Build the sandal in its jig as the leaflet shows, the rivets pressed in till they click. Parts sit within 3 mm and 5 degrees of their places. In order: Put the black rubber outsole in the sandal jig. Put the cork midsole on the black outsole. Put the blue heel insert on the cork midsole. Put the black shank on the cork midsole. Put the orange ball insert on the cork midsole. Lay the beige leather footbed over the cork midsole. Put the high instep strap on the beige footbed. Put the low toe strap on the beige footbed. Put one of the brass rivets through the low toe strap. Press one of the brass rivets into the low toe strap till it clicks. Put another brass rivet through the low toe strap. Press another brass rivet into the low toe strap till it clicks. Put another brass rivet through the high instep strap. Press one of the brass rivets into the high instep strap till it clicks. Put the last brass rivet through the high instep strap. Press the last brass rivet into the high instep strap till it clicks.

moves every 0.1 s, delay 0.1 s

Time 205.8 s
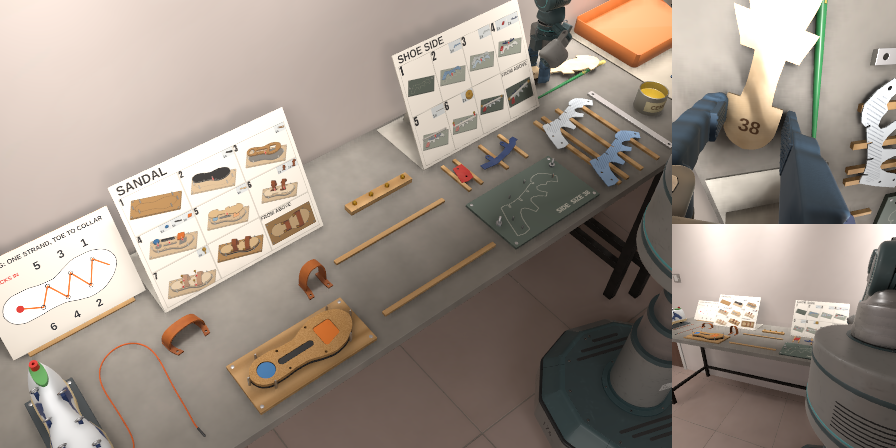C548 R644835686507599488528487405068e671711626

R501497498500500500500
R503491497
R504486497
R503489498
hold
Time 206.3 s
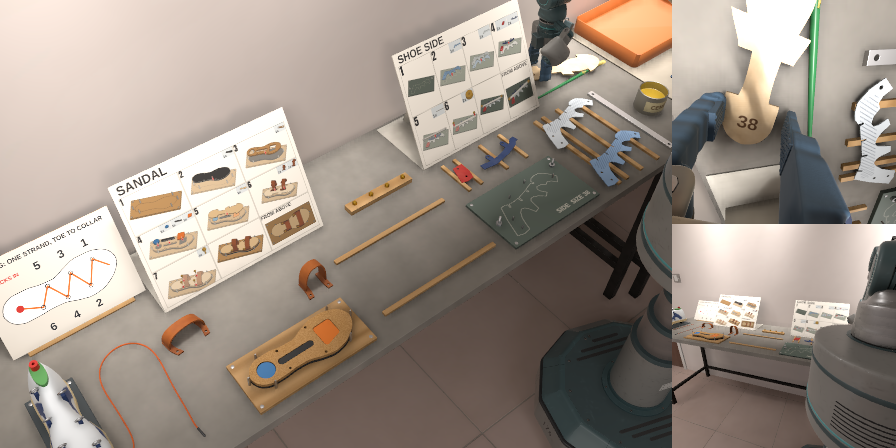C548 R645832685507599488528487405068e672708625

hold
R501499500
hold
hold
hold
R502493500499501504474
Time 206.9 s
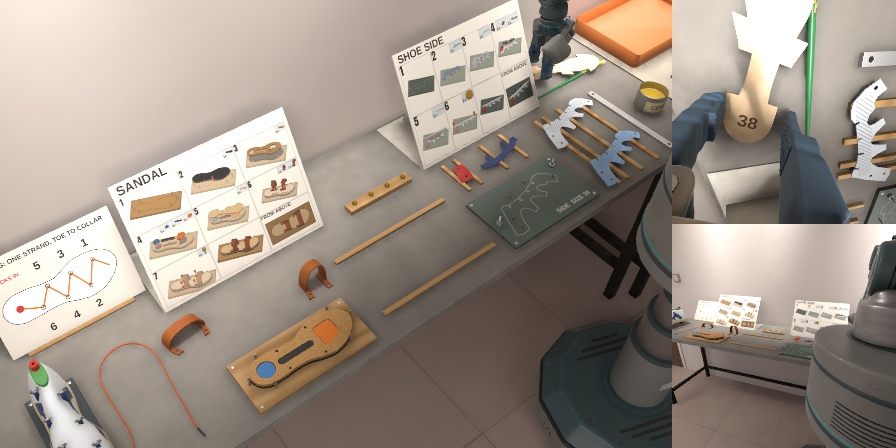C548 R645832685507599488528487405068e672708625

R503488501498502508500
R506487504496503512500
R507491505495503516500
R507493506495503518500
R507493505494503518500
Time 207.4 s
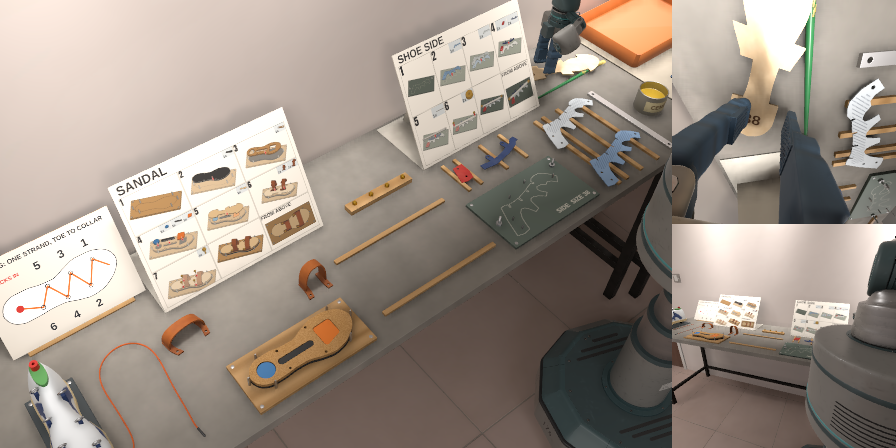C548 R647828687490598483527486405042e679705627

R507493505494504519500
R507493506495504519500
R507492506495504519500
R507492505494504518500
R507491506495504518500
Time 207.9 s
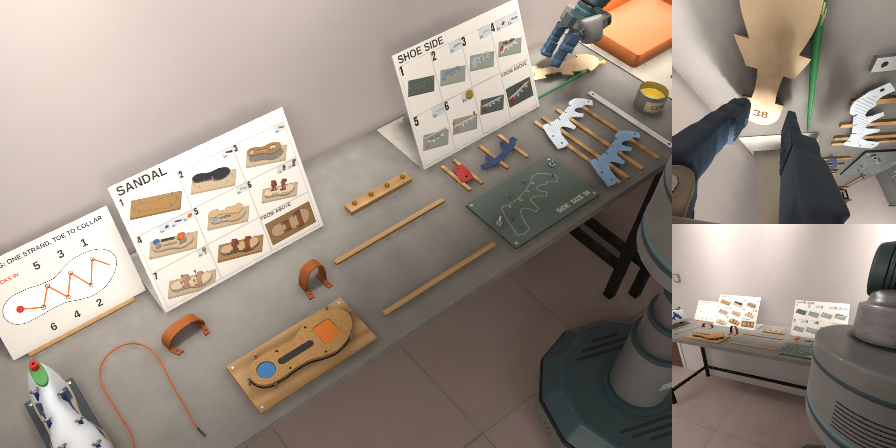C548 R651824690457587475526486405042e694709632

R507492505495504519500
R507492505495503518500
R506493505496503516500
R504493503497503512500
R503495501498502508500
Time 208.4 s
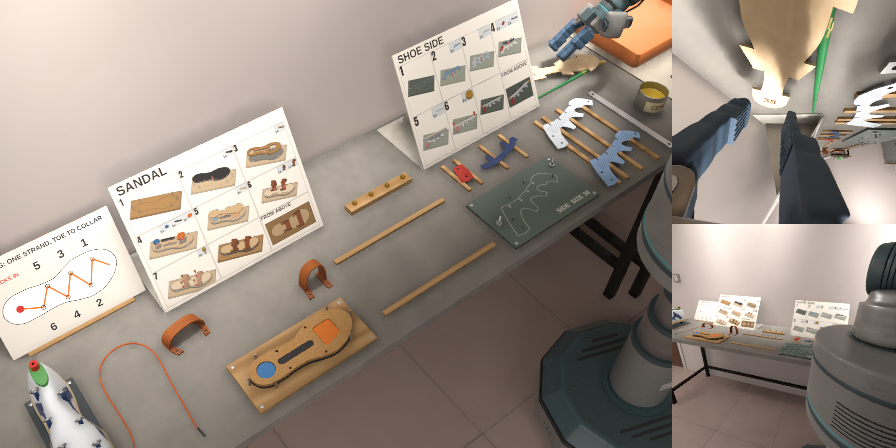C548 R655821694430566472525486404042e706720636

R501497500499501505500
hold
hold
hold
hold
hold
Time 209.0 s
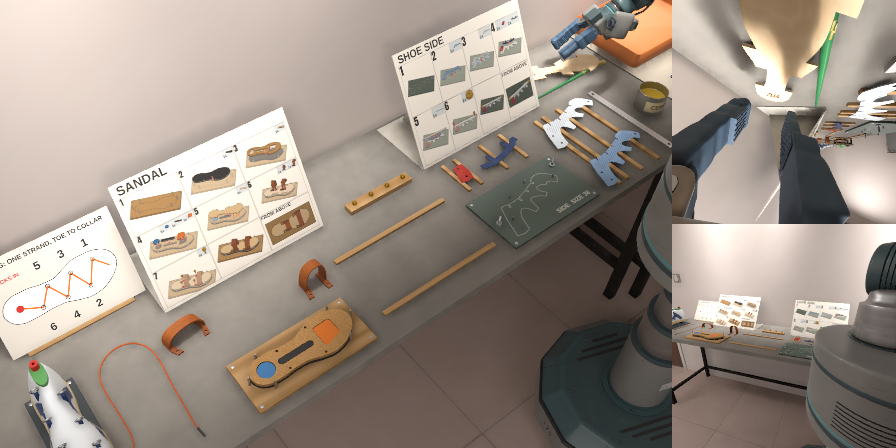C548 R656820695425560472524486404042e708724636

hold
hold
hold
R498499498
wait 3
R495506496499500499500
R490514495
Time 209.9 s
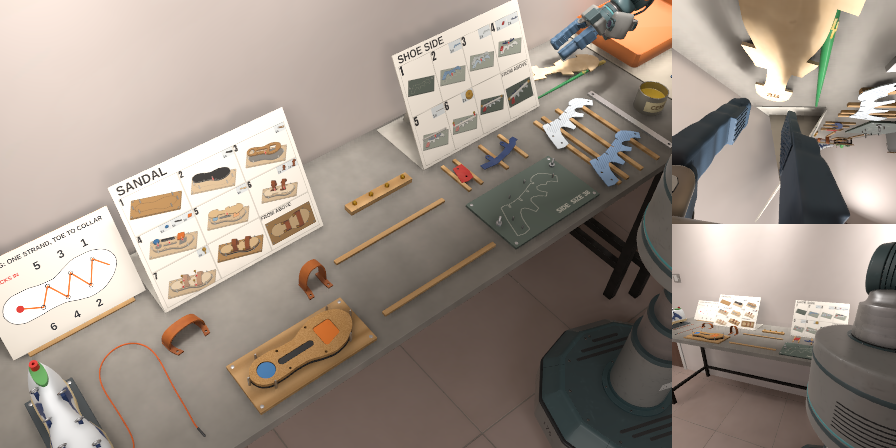C548 R655820695425560472524486404042e708724636

R486522494
R486524495500500500500
R490521496
R496514497
R499507499
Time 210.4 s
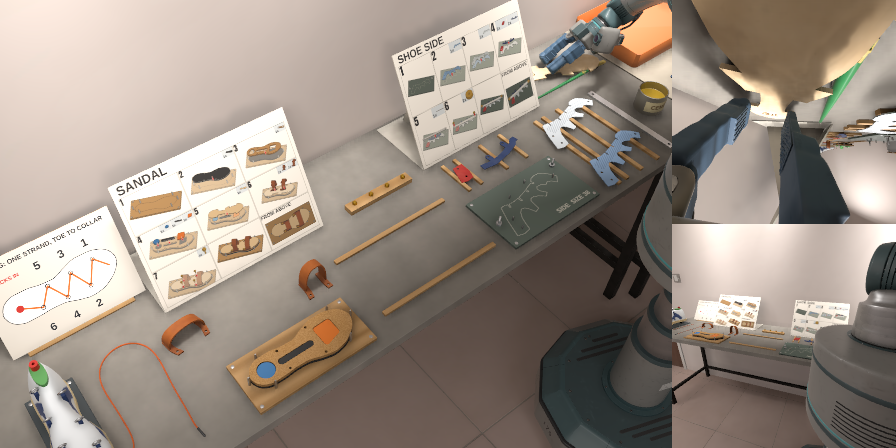C548 R649832693425560471525484404042e705734636

R499501500
R499500500
hold
hold
R500499499500500499460
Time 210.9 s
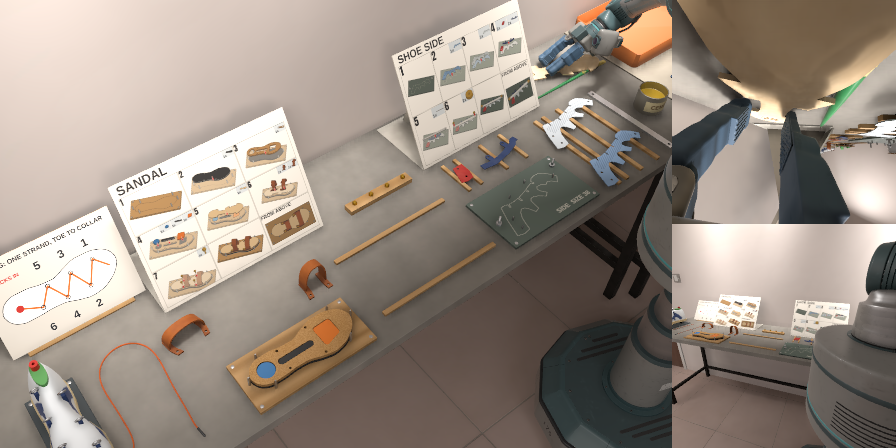C548 R649833693425560471525485404041e704737636

hold
hold
hold
hold
hold
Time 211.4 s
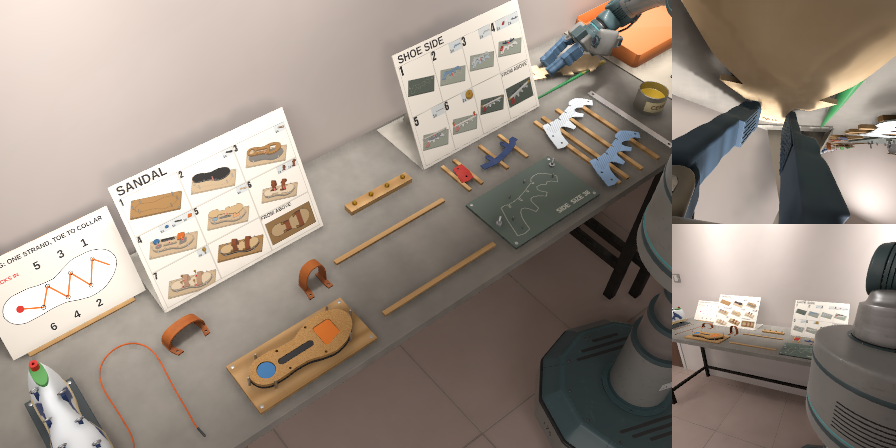C548 R649833693426560471525484404029e704736636

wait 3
R500488497
R502476495
R510468486500500500500
R517466475
R522466468
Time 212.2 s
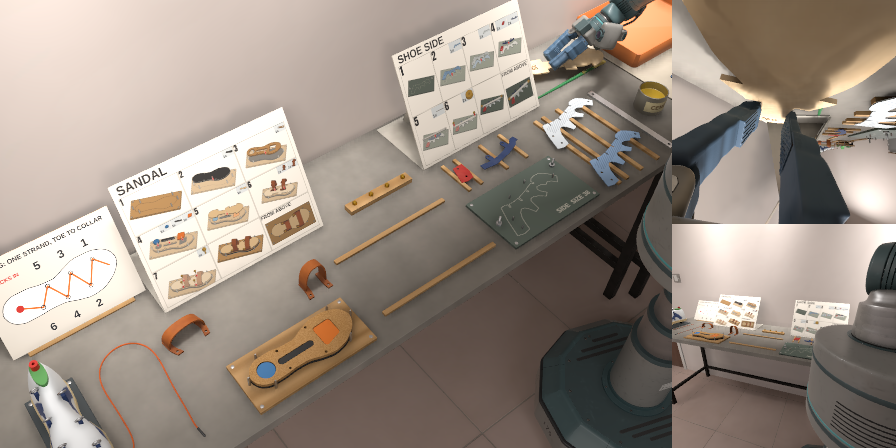C548 R651825691425560472524485404029e705725636

R525468465
R525470464
R525471465
R523472467
R521475470
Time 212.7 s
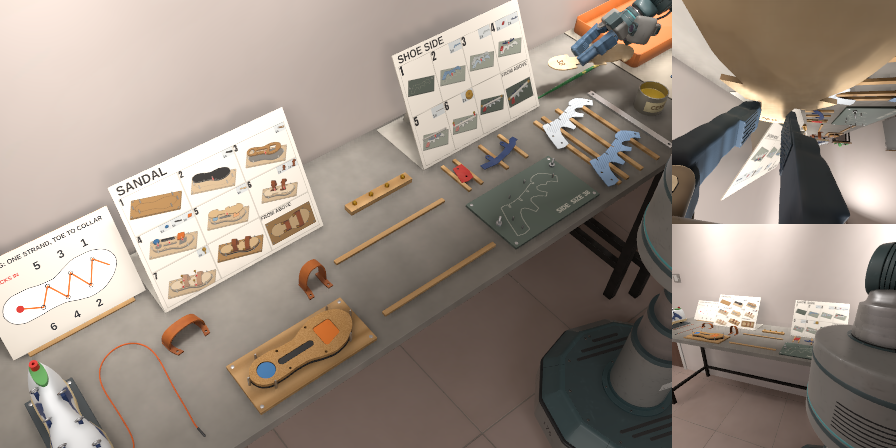C548 R663809673425560472523485404029e713696631

R516481477
R511487484
R505493492
hold
hold
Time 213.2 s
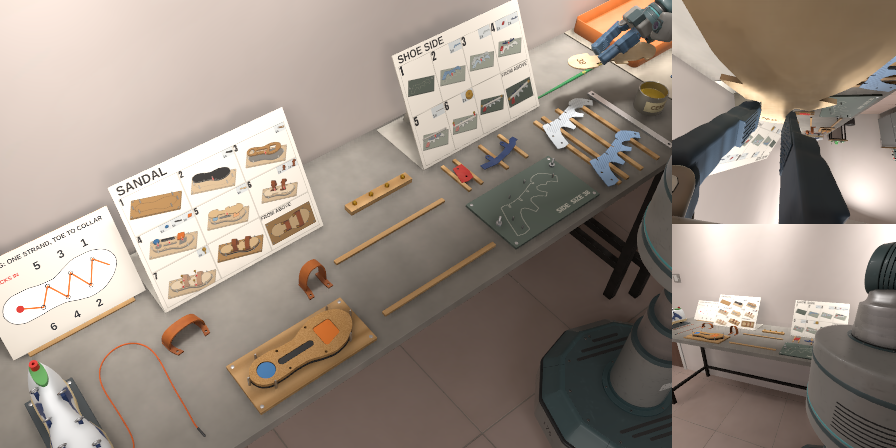C548 R671800663425560471524484404029e717684625

R499499498
hold
B498503500
B496508500
B492514500
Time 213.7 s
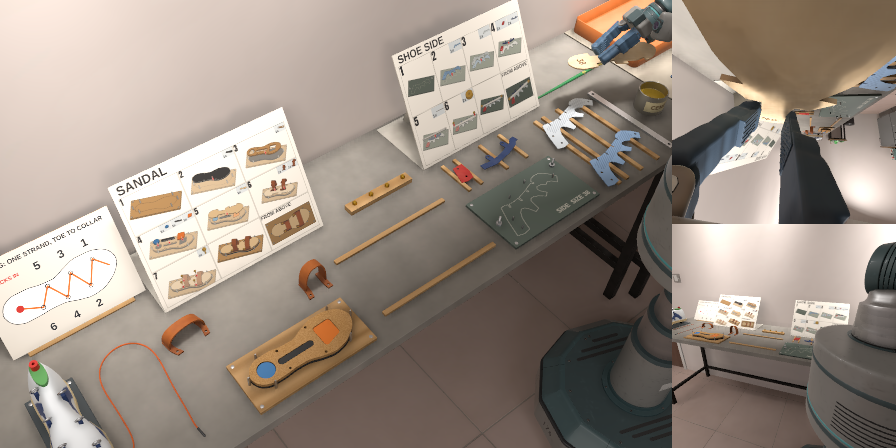C548 R671801662425560471524484404029e717684625

B489520500
B486526500
B483532500
B480537500
B478541500
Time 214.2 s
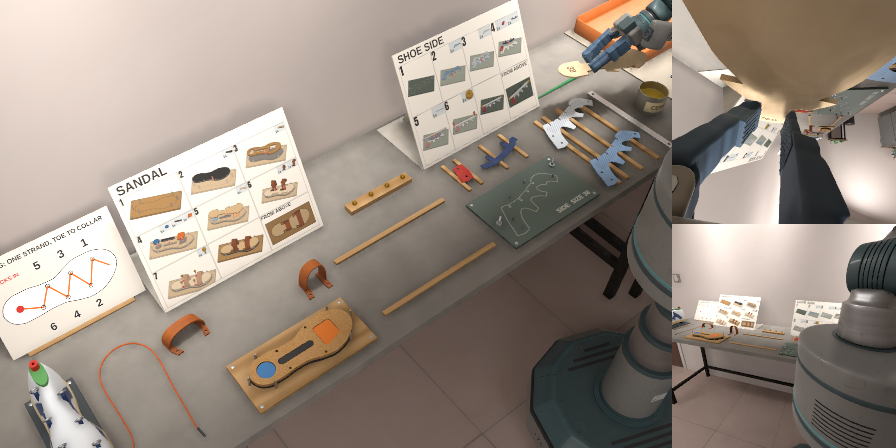C548 R661800653425560471524484404029e707684615

B475545500
B473550500
B471554501
B469557501
B468559500
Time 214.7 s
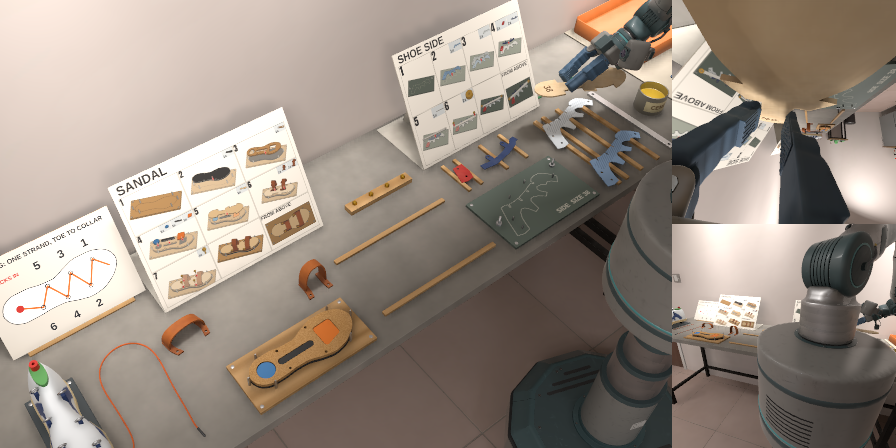C548 R641800632425560471525484404029e687684594

B467561500
B466563500
B465564500
B465564500
B465564500
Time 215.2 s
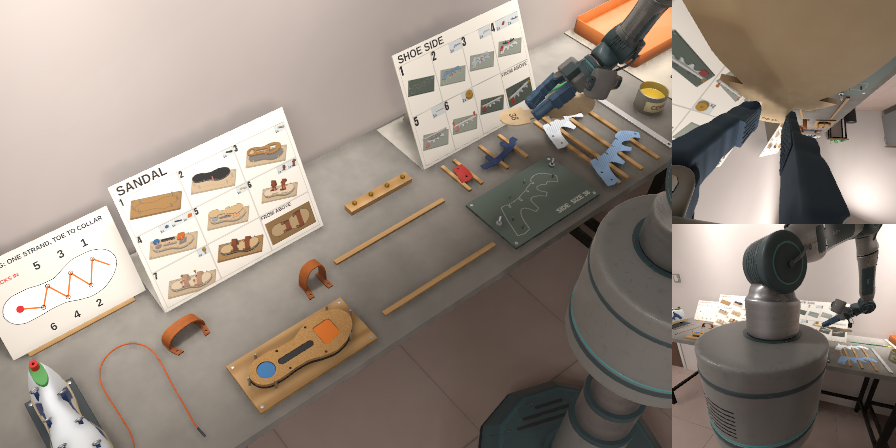C548 R615800604426560471525484404029e661684567

B465564500
B466563500
B467561500
B468558500
B470555501
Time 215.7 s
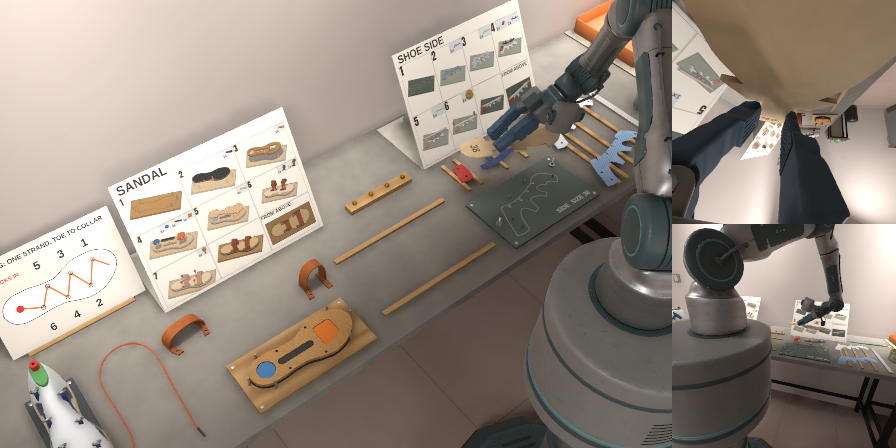C548 R588800576426560471525484404029e635684539

B472552501
B474548500
B476544500
B478540500
B481535500
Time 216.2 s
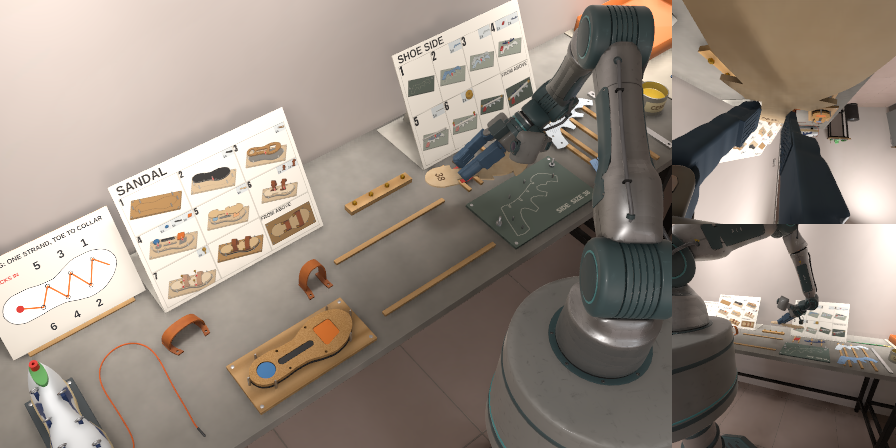C548 R566800553426560471525484404029e613685516

B484529500
B487523500
B490518500
B494512500
B497506500
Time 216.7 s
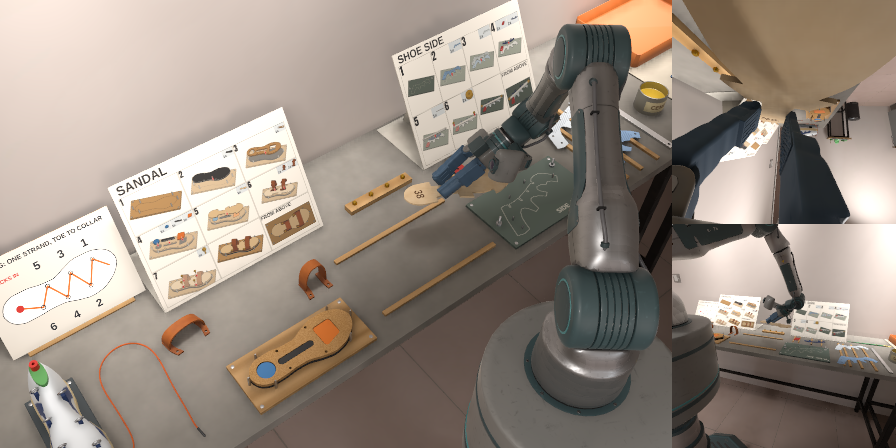C548 R555800541426560471525484404029e601685504

R501499500
hold
hold
hold
R499497498
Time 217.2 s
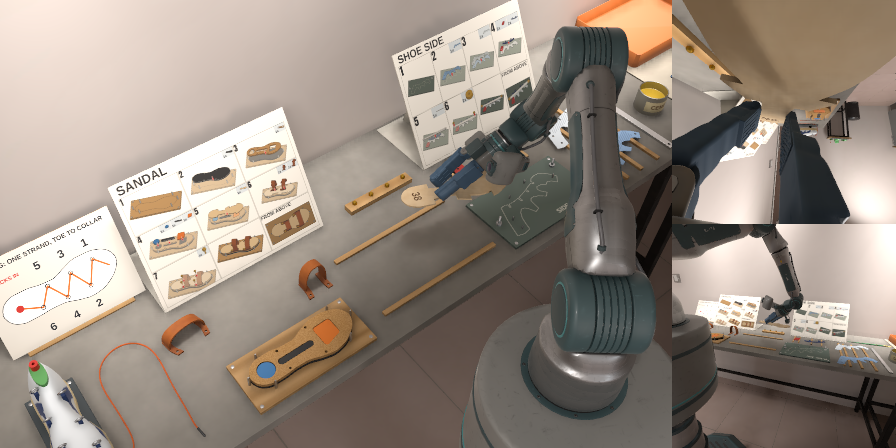C548 R554801540426560471525484404029e600685503

R498490497500499498500
R497483495499498495500
R495488490498495490500
R492498486498493486500
R490503485498492483500
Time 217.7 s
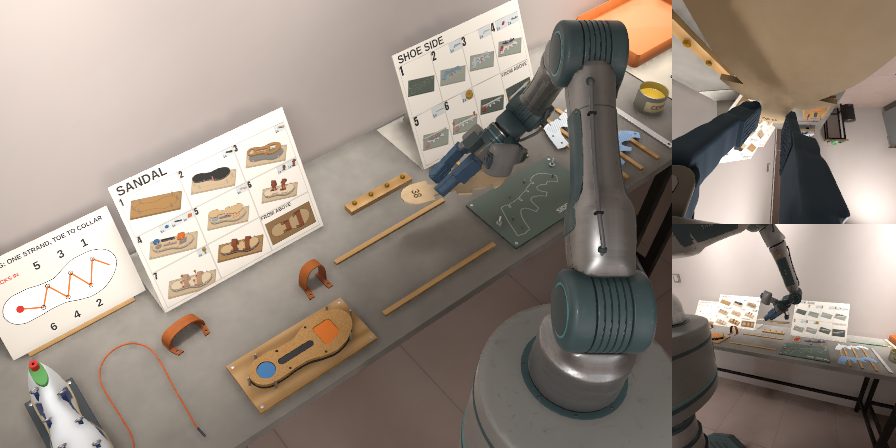C548 R553796538431565467527481406029e597679500

R491503486499492482500
R492503485500492482500
R492503485501492483500
R491503485503492483500
R491503485504492483500
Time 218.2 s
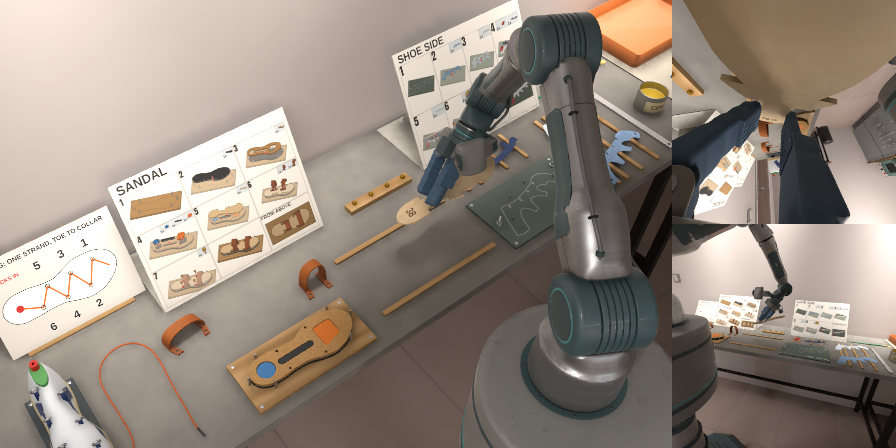C548 R548799531460582458532470410029e584674496

R490503485505492483500
R490503485506493483500
R490502485508493484500
R490502485509492485500
R489502485510491486500
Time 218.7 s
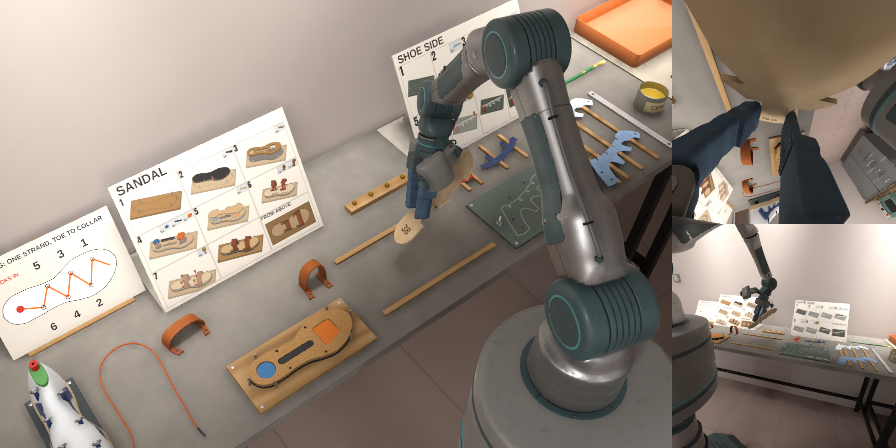C548 R543801523493593464534468411029e569668488

R488503484511491487500
R487503483513491489500
R485503482514491491500
R483503481514490494500
R482503481514490498500
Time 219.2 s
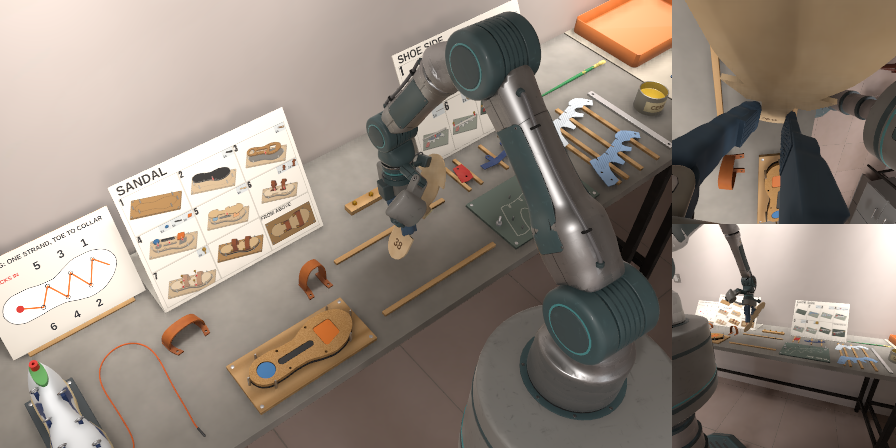C548 R535803515519597487542480412029e554664476

R480503479514490502500
R479504477513491506500
R476504475510493511500
R474505474506494515500
R473505473502495518500
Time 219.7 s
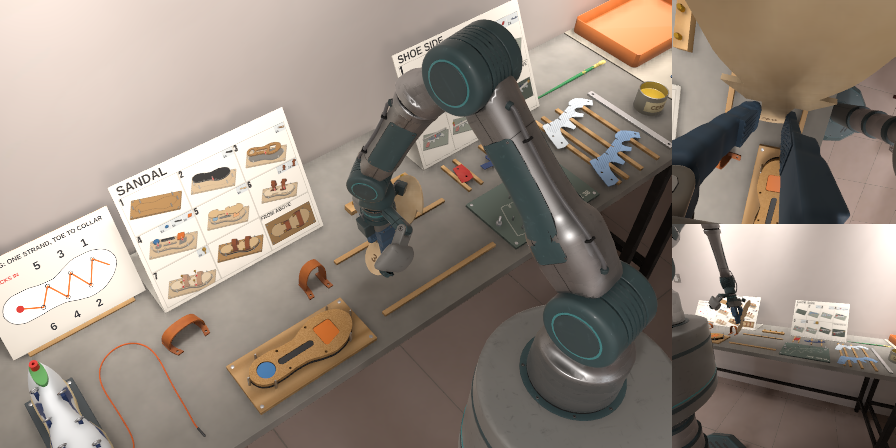C548 R523806503514598515557504418029e545658463

R476504473499496518500
R486501483499498512500
R496500494
hold
hold
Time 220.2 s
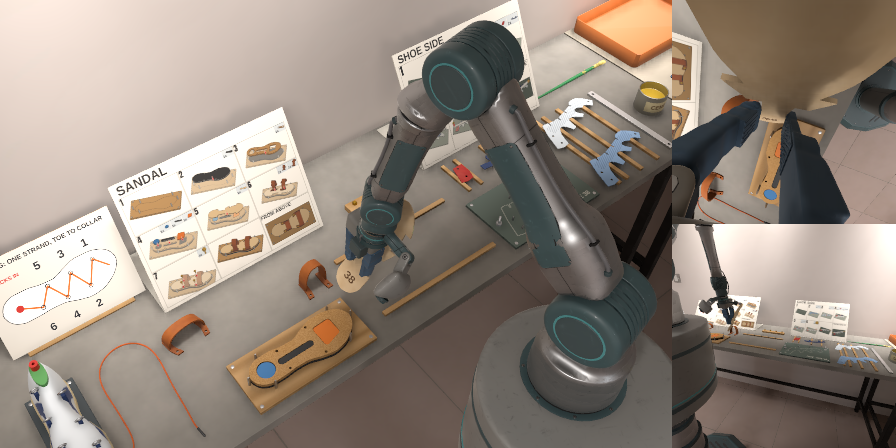C548 R512808493490598516559519422029e545656459

hold
hold
R503499500
hold
R503499500
hold
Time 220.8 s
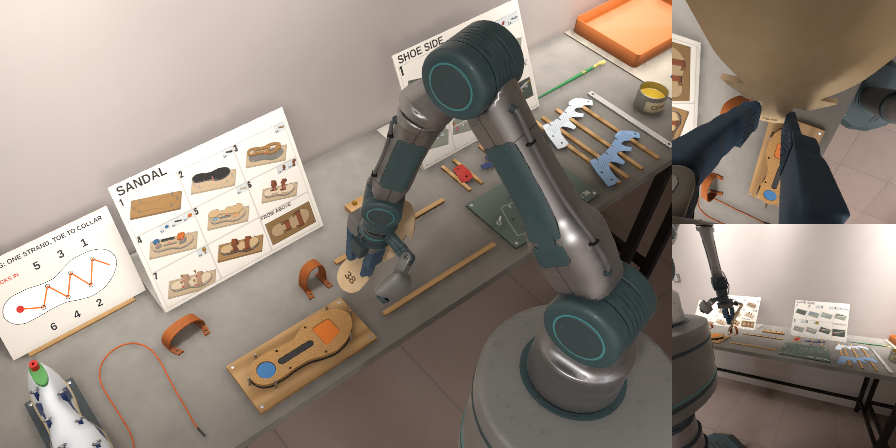C548 R513808493490598516559519421029e545656459

hold
hold
R496500494500499503500
R491501490500499506500
R489502487499499508500
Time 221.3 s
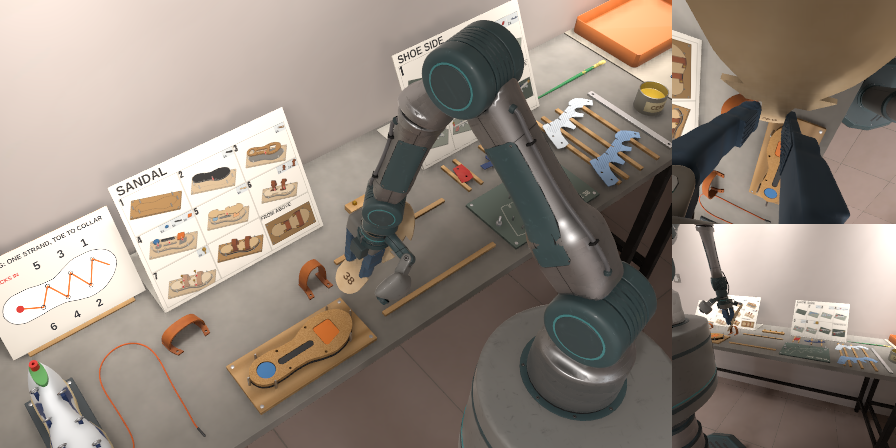C548 R511808492487598516559520422029e545656459

R489503485498499509500
R486503481497499511500
R481504475496498514500
R477504473495498516500
R477504473494499516500
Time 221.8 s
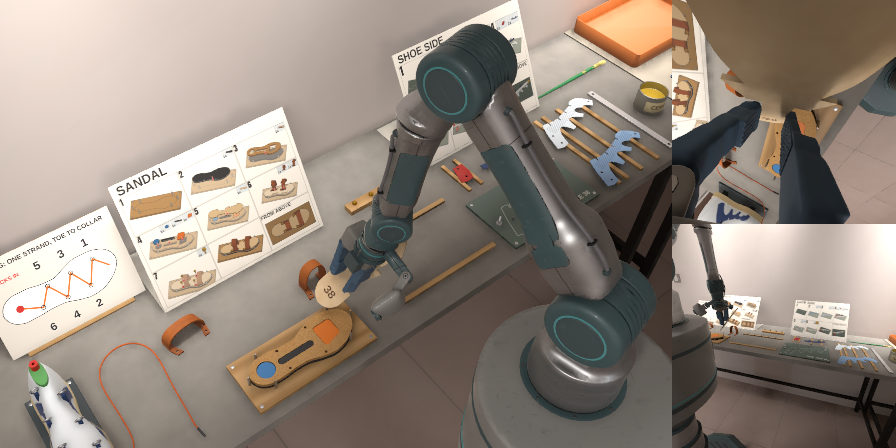C548 R502810483468594512556529422029e543657459

R479503475492500515500
R480502477489500515500
R482502477487499513500
R482502478486499512500
R483501478485499511500
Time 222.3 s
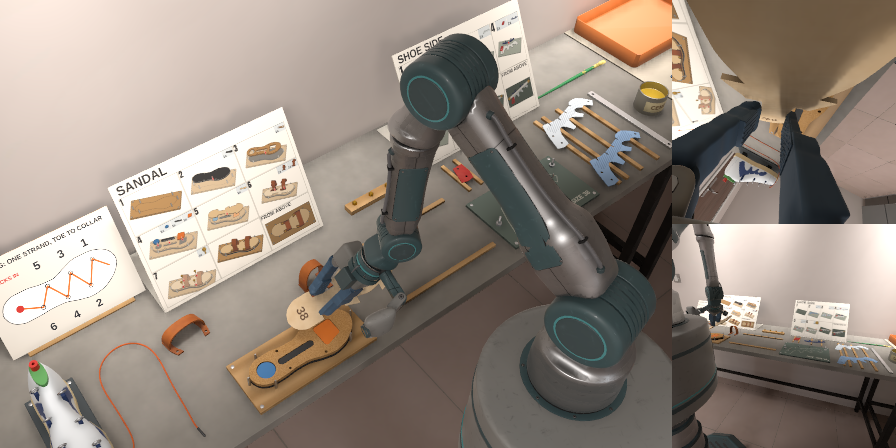C548 R490812471445583496549528417029e538664462

R483501478484498509500
R483501477483497508500
R483501477483496507500
R484501478483495505500
R485501478483493504500
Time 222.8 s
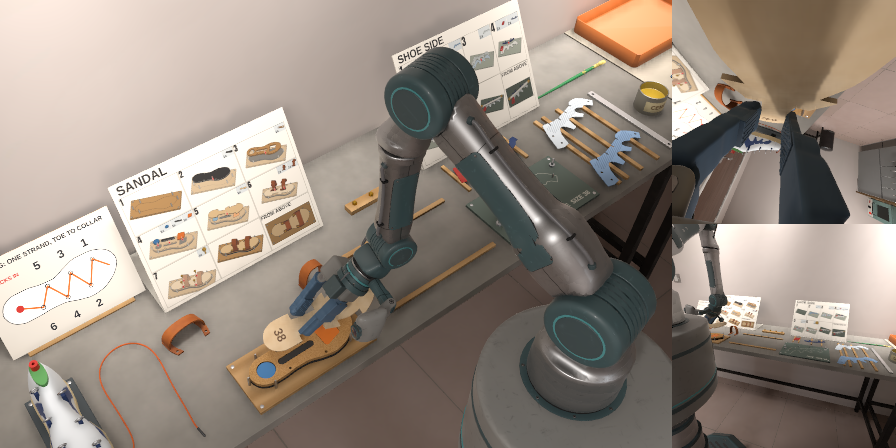C548 R480813459435569470550509414029e534674468

R487506480484492503500
R489513483486493501500
R493518488491495500500
R497519494
R501514498
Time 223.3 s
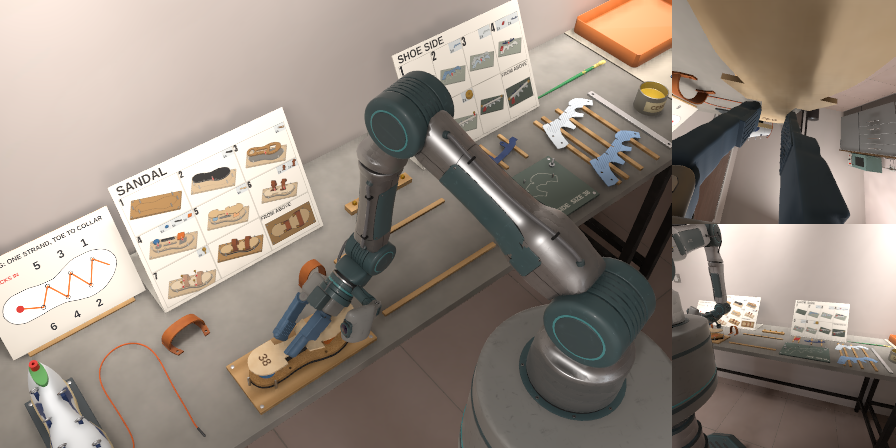C548 R474820450438558447560491420029e527688473

R502506499500500500500
hold
hold
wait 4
R501500501500499500500
R500501503500497500500
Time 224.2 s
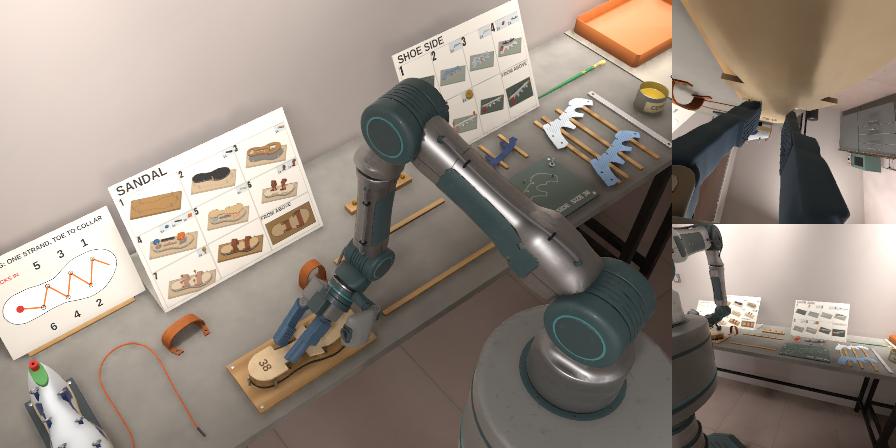C548 R474823450438558447560491420029e526692474

R500504502
R501506500
R501507499
R501506500
R501503500
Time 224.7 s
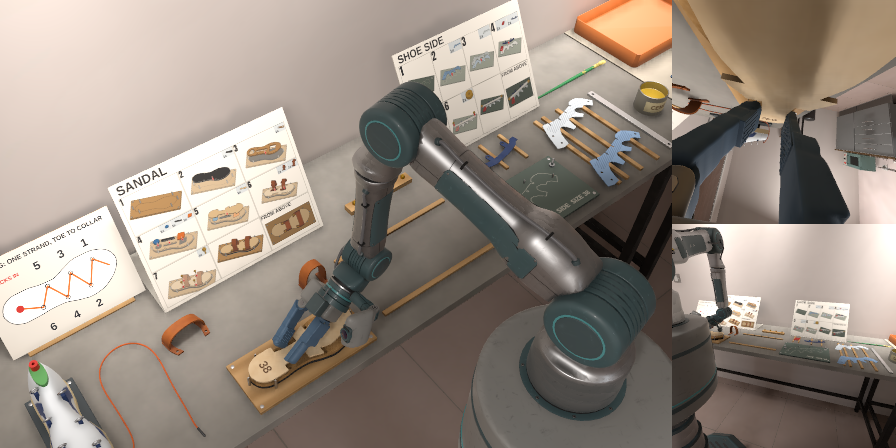C548 R473826451440558445562491422029e525695476

hold
hold
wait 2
R501499499500500501510
R501499499500500501507
hold
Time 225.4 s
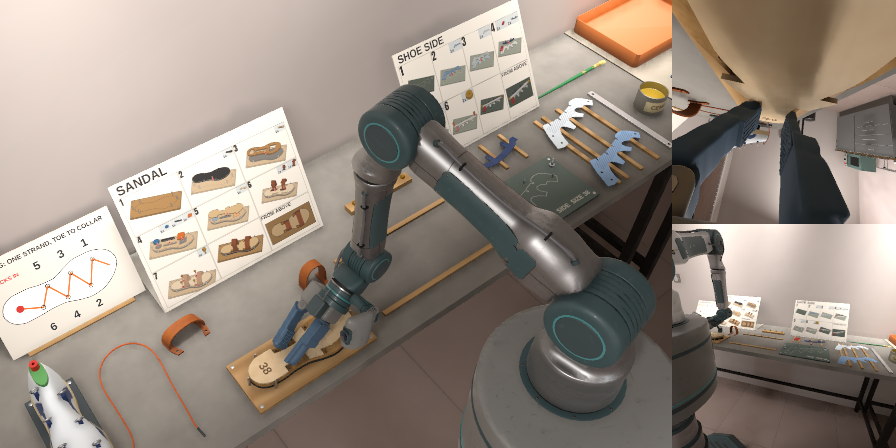C548 R473827451439558445562491422029e525696476

hold
hold
hold
hold
hold
R502488499
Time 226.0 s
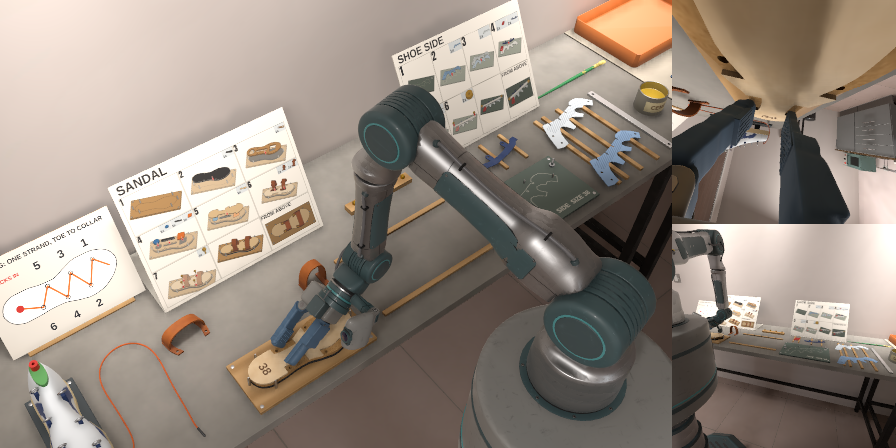C548 R473827451439558445562491422036e525697476

R504478501500500500505
R507473513
R509475529501500501500
R511483543502500502500
R512492549
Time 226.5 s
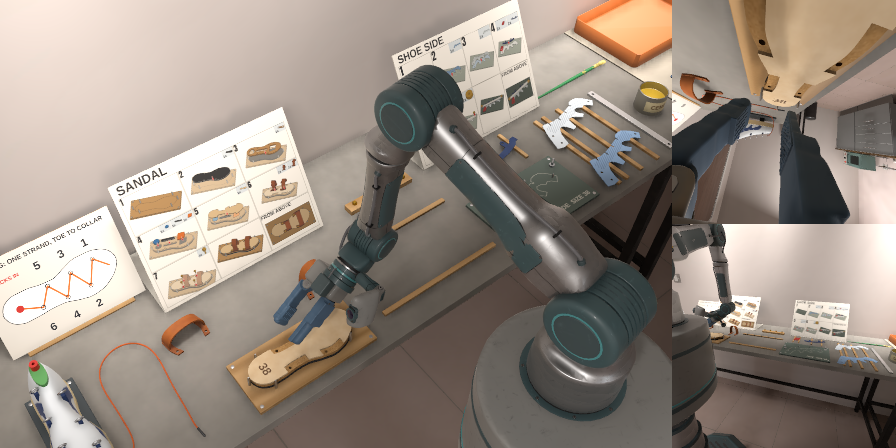C548 R476817459438558446562493422041e531688477

R512496550502500501500
R512497550502500502500
R513496550502500502500
R513496549502500502500
R512497547503501502500
